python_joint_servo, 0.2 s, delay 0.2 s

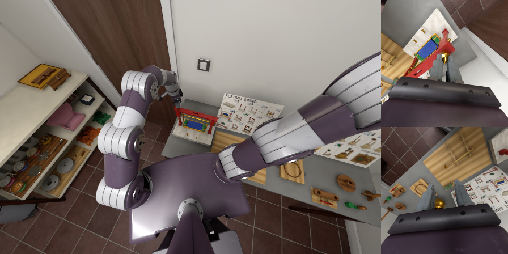R joints 86 19 -11 142 1 30 -32, 80 -461 412, 0 1 -100, 82 58 1, 46. L joints -24 48 16 68 7 44 -62, 520 -41 313, 2 -9 -100, 99 15 0, 15. Torso joints 968. Base. Camera 4 -16 984, 45 -10 -89, -21 -98 0
right.servo_j([1.505, 0.335, -0.197, 2.485, 0.010, 0.527, -0.557])
right.gripper.move(0.046)
left.servo_j([-0.426, 0.845, 0.277, 1.192, 0.114, 0.775, -1.077])
left.gripper.move(0.015)
torso.move(0.968)
base.move(0.000, 0.000, 0.000)

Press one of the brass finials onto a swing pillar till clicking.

right.servo_j([1.500, 0.428, -0.137, 2.483, 0.013, 0.367, -0.495])
right.gripper.move(0.016)
left.servo_j([-0.427, 0.828, 0.272, 1.198, 0.110, 0.793, -1.068])
left.gripper.move(0.032)
